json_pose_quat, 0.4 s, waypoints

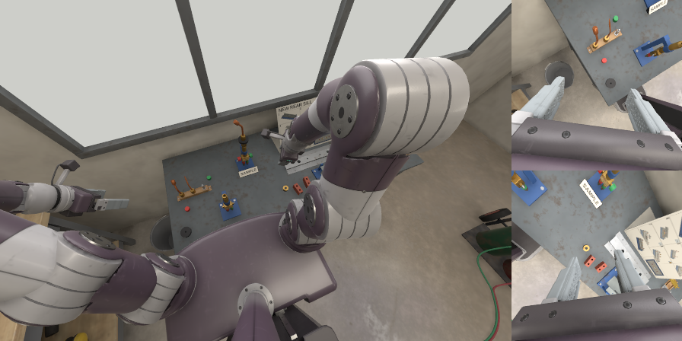R 327 -257 1178, 33 -4 -94, 83 -47 31, 52. L 368 343 1180, 25 -31 -92, -65 -75 7, 94. Base. Camera 3 -23 1726, 47 -18 -86, -36 -93 0
{"right": {"position": [0.327, -0.257, 1.178], "rotation": [0.101, 0.847, 0.504, 0.134], "gripper": 0.052}, "left": {"position": [0.368, 0.343, 1.180], "rotation": [0.102, 0.920, -0.335, 0.175], "gripper": 0.094}, "base": [0.000, 0.000, 0.000]}

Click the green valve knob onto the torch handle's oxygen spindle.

{"right": {"position": [0.377, -0.179, 1.116], "rotation": [0.128, 0.605, 0.779, 0.107]}, "left": {"rotation": [0.103, 0.920, -0.335, 0.175]}}
